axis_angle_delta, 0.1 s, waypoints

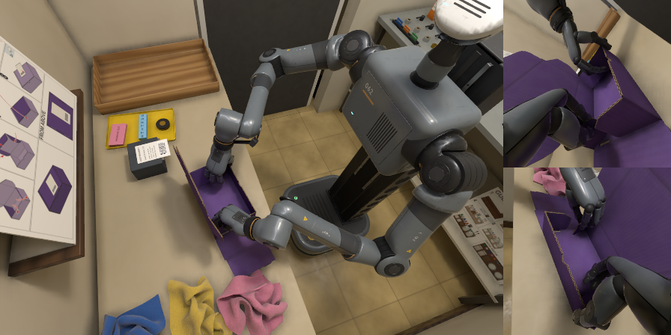R 554 -87 56, -17 -21 -96, 72 64 -27, 49, tips 17 14 124, 27 79 125, 6 79 124, -16 84 121. L 602 101 50, 42 -4 -91, -44 86 -24, 0, tips 15 -41 122, 24 -53 125, 6 -54 124, -13 -55 122. Base. Camera 618 345 857, -17 -46 -87, -96 29 4

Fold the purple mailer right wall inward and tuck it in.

right position: -0.1 -0.3 -0.3; rotation: -0.54 0.74 -0.39 3.3; gripper: 4.9; thumb: -0.1 0.0 0.0; index: 0.0 0.0 0.0; middle: 0.0 0.0 0.0; ring: 0.1 -0.7 -0.1
left position: 0.0 0.0 -1.1; rotation: -0.04 0.99 0.12 1.8; thumb: 0.6 -2.7 -1.3; index: -0.2 2.1 -1.0; middle: 0.0 0.8 -0.4; ring: 0.1 0.7 -0.3
